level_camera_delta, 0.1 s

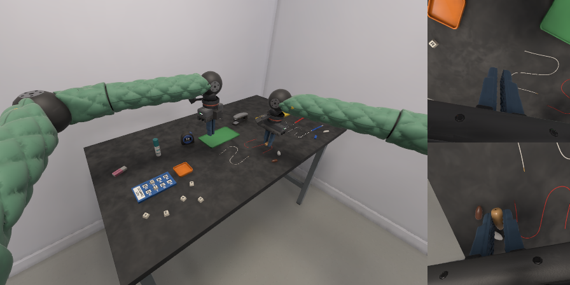R 252 464 686, -4 100 5, -63 -7 78, 13. L -12 399 671, 0 100 -1, 63 1 77, 7. Camera 1386, 0 56 83, 100 0 0

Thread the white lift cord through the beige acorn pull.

R497460504511525519487 L537504502500530500502
